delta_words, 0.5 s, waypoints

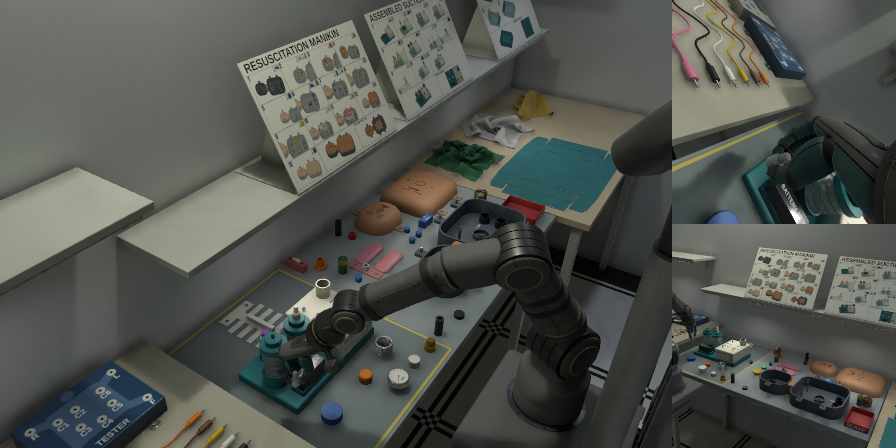R -84 902 817, 0 100 0, -96 0 27, 10, tips 13 27 104, 20 50 105, 5 48 105. Base. Camera 1018, 0 55 84, 100 0 0

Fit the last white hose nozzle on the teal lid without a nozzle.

R left 47 up 74 away 79 tipaway 0 close 10t500508498i499496499m500495498 B500500500
